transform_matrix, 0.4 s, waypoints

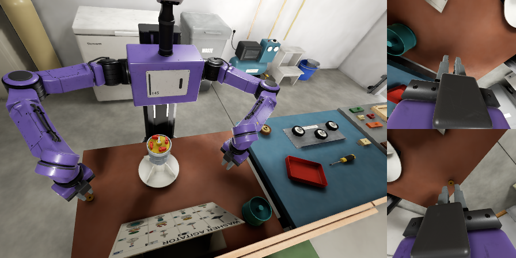R 524 -358 182, 0 0 -100, 70 -71 0, 17. L 524 183 184, 0 0 -100, -91 -42 0, 17. Base. Camera 815 -153 829, -59 29 -75, 28 95 15
right matrix: 0.712 0.702 0.002 0.524 0.702 -0.712 0.000 -0.358 0.002 0.001 -1.000 0.182; gripper: 0.017
left matrix: 0.421 -0.907 0.004 0.524 -0.907 -0.421 0.001 0.183 0.001 -0.004 -1.000 0.184; gripper: 0.017
base: 0.000 0.000 0.000

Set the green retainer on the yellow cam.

right matrix: 0.712 0.702 0.001 0.524 0.702 -0.712 0.000 -0.358 0.001 0.000 -1.000 0.181
left matrix: 0.421 -0.907 0.003 0.525 -0.907 -0.421 0.001 0.183 0.000 -0.004 -1.000 0.183
base: 0.051 0.000 0.000
